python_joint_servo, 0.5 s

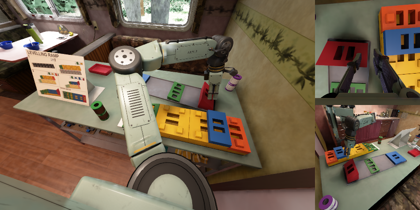R joints -39 110 86 99 -120 -78 -144, 708 -174 140, -3 -27 -96, -100 9 1, 32. Torso joints 618. Base. Head 14 50. Camera 231 19 543, 62 15 -77, 24 -97 0
arm.servo_j([-0.688, 1.921, 1.505, 1.726, -2.092, -1.364, -2.519])
arm.gripper.move(0.032)
torso.move(0.618)
base.move(0.000, 0.000, 0.000)
head.move(0.243, 0.873)

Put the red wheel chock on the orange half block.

arm.servo_j([-0.362, 1.898, 1.636, 1.322, -1.910, -1.586, -2.388])
